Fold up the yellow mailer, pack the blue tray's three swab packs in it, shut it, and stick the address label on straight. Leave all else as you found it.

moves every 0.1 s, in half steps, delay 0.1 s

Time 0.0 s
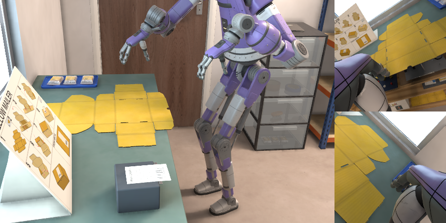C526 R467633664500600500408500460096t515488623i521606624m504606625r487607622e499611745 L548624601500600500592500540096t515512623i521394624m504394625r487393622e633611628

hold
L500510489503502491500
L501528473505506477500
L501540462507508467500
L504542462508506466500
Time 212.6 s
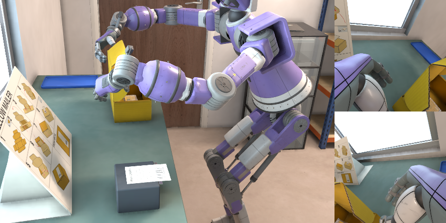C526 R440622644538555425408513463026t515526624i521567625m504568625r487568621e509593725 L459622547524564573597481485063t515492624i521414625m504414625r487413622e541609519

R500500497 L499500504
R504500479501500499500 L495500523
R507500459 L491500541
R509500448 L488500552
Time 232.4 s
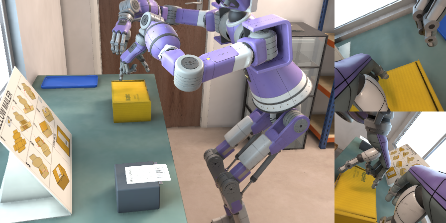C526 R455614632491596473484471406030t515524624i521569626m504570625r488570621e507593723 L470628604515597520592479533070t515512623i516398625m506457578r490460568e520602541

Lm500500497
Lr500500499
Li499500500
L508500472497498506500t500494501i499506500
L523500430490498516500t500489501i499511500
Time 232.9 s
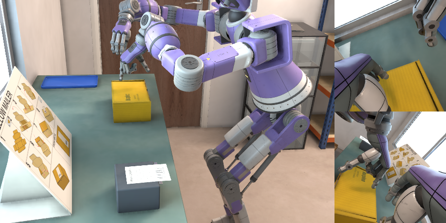C526 R455614632491596473484471406030t515524624i521569626m504570625r488570621e507593723 L470628604515597520592479533070t515512623i516399625m506457574r490460566e520602541

L534500402488496521500t500487501i500511500e561500414
L538500392488496524500t500487500i500511500
L536500395486496523500t500488500i500512500
L536500395486496523500t500487500i500511500
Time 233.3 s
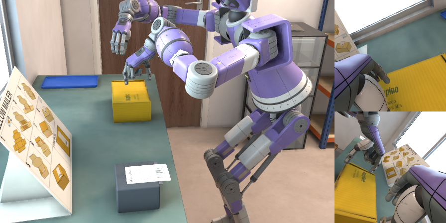C526 R455614632491596472484471406030t515524624i521569626m504570625r488570621e507593723 L475628586500599513593495537048t515498624i515412626m506457574r490460566e532603525

L536500395486496523500t500488500i500511500
L537502394485496524500t500489500i500510500e611488432
L537502396485496524500t500491500i500506500e618484442
L537502396486494523500t500501500e627480451
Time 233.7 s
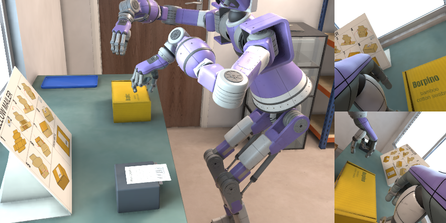C526 R455614632491596472484471406030t515524624i521569626m504570625r488570621e507593723 L482628563482598502591516539026t515483624i515427626m506457574r490460566e553602509

L534502396486494523500t501490498i502514497m500500498r500500499e630470462
L536502395486496523500t500499500i500502500m500499500r500500501
L536502395486496523500t500499500i499500500r500500501
L536502392485494524500t500490498i500507498m500500499r500500499
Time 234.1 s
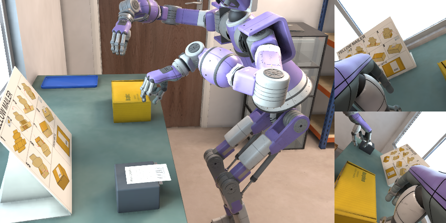C526 R455614632491596472484471406030t515524624i521569626m504570625r488570621e507593723 L489628541466594491585535539014t516475624i516436624m506457573r490460566e580596501

L536504395485494524500t500499500i500498500m500500501r500500499
L536502398488496524500m500500501r501500500
L536502395488496524500m500500501r500500501e581450520
L536502392486496523500e562466522
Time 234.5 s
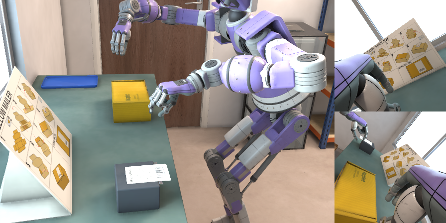C526 R455614632491596472484471406030t515524624i521569626m504570625r488570621e507593723 L496628518450584481576553538014t515474624i516434625m506456574r490460565e604584502

L536504392485496524500e551480519
L534504396485496524500
L534502396486496526500
L534502396486496526500
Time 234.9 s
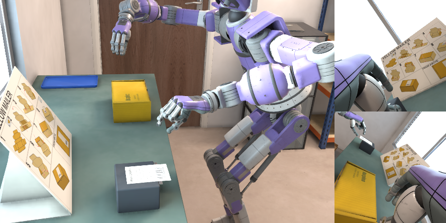C526 R455614632491596472484471406030t515524624i521569626m504570625r488570621e507593723 L503628494437572471564569533017t515476624i515431625m506456574r490460566e616579506

L534504396485496524500
L531504396486496523500
L523502425490496518500
L510500467
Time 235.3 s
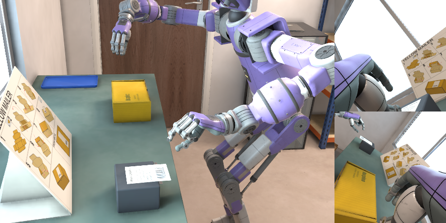C526 R455614632491596473484471406030t515524624i521569626m504570625r488570621e507593723 L510629471427557462550582527017t515476624i515431625m506456574r490460566e618581506

hold
hold
hold
R500500500
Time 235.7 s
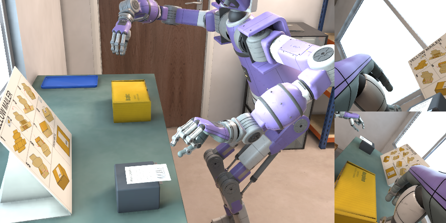C526 R455614632491596473484471406030t515524624i521569626m504570625r488570621e507593723 L511629467425553460546585526017t515476624i515431625m506456574r490460566e617582506

hold
hold
L499528499
L494554494
L490564493
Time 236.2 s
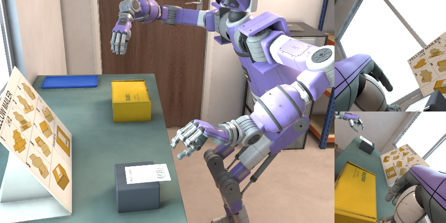C526 R455614632491596473484471406030t515524624i521569626m504570625r488570621e507593723 L511632467425553460546585526017t515476624i515431625m506456574r490460566e616583505

L486558492
L477540489
L469520483
L467508482499500499500
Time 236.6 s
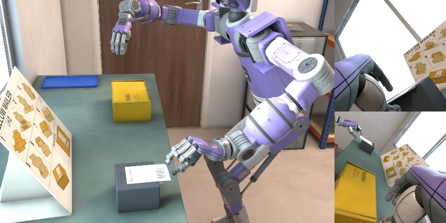C526 R455614632491596473484471406030t515524624i521569626m504570625r488570621e507593723 L507643465425553460546585526017t515476624i515431625m506456574r490460566e607588502

L469502483
L480498489
hold
hold
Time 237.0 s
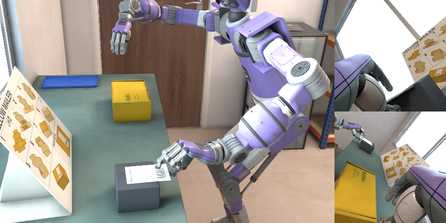C526 R455614632491596473484471406030t515524624i521569626m504570625r488570621e507593723 L501643462425553460547585525017t515476624i515431625m506456574r490460566e602591501

Lt500498500i500501500
Lt500495500i500504500
hold
Lt500496500i500504500
Lt500497500i500504500
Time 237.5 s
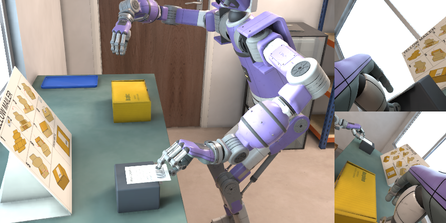C526 R455614632491596473484471406030t515524624i521569626m504570625r488570621e507593723 L501643462425553460546585525011t515471624i516435625m506456574r490460566e602591501

Lt500497500i500504500
Lt500497500i500504500
Lt499497500i500504500
Lt499497500i500504500
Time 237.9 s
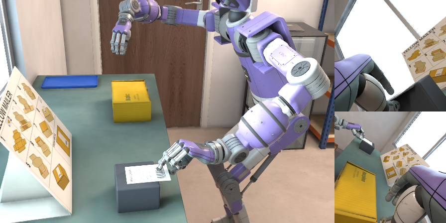C526 R455614632491596473484471406030t515524624i521569626m504570625r488570621e507593723 L501643462425553460546585525005t515468624i516439625m506456574r490460566e602591501

Lt500497500i501505500
Lt500496500i500505500
Lt500496500i500505500
Lt500496500i501505500
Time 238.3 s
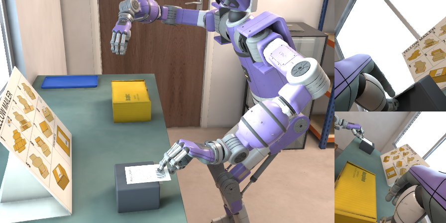C526 R455614632491596473484471406030t515524624i521569626m504570625r488570621e507593723 L501643462425553460546585525000t515464624i516445626m506456574r490460566e602591501

Lt501500500i500502499
Lt501495498i501507497m500500499r500500499
Lt501490496i502512495m500500497r500500497
Lt501485495i502513494
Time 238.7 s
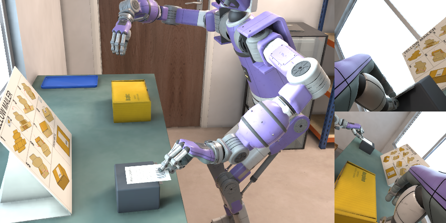C526 R455614632491596473484471406030t515524624i521569626m504570625r488570621e507593723 L501643462425553460546585525000t515463624i517448626m506456574r490460566e602590501

Li502511494m500500497r500500497
L501504501t501488496m500500497r500500497
L510496501i502513494m500500497
L518484504t501492497i503515494m500500497r500500497
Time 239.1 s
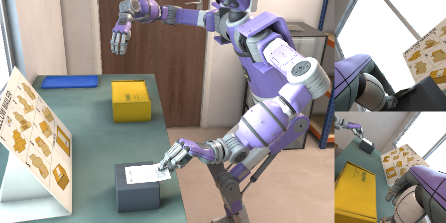C526 R455614632491596473484471406030t515524624i521569626m504570625r488570621e507593723 L502642462425552460546585525000t515459623i516446625m506456569r490460561e603590501

L528468505500500500500
L530452507t501491497i502513495m500500497r500499497
L518438504
L510428501i501511495m500500497r500499498e550476518
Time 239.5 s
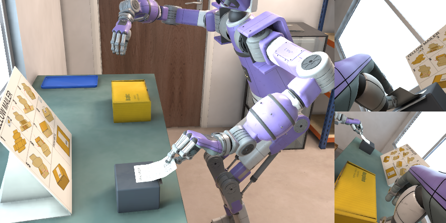C526 R455614632491596473484471406030t515524624i521569626m504570625r488570621e507593723 L507635463425553460546585525000t515460623i517449625m506456566r490459558e609586503

L507424501e543484517
L507422501
L507424501t502490496m500499498r500499499
L506428503
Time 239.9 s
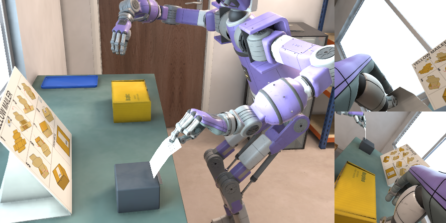C526 R455614632491596473484471406030t515524624i521569626m504570625r488570621e507592723 L508619463425553460546585525000t515460623i517449625m506456564r490458557e618582506

L504452501
hold
hold
hold
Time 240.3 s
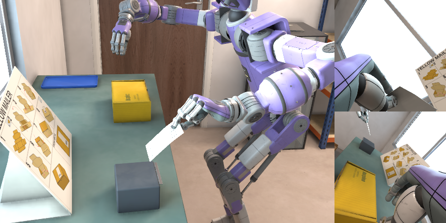C526 R455614632491596473484471406030t515524624i521569626m504570625r488570621e507592723 L509611463425553460546585525000t515460623i517449625m506455562r490458556e622579509

hold
hold
L500500497
hold
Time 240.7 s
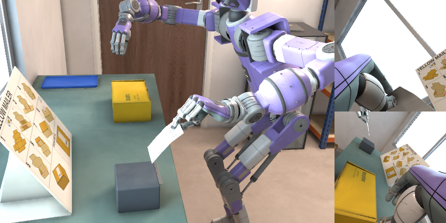C526 R455614632491596473484471406030t515524624i521569626m504570625r488570621e507592723 L509611463425553460546585525000t515460623i517449625m506455562r490458556e622579509

hold
hold
L485500541
L468500581
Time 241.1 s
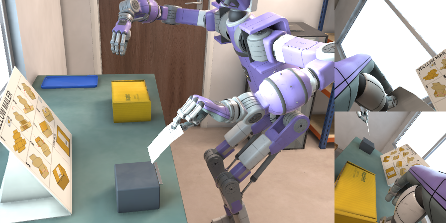C526 R455614632491596473484471406030t515524624i521569626m504570625r488570621e507592723 L509611463425553460546585525000t515460623i517449625m506455562r490458556e622579508

L460500601
L460500598
L461502597
L460502598500502500500
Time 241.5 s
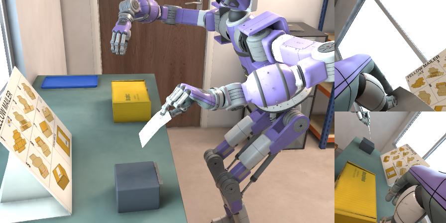C526 R455614632491596473484471406030t515524624i521569626m504570625r488570621e507592723 L501611484425553460546585525000t515460623i517449625m506455562r490458556e618579507

L461500597
L460500598
L461500597
L460500598
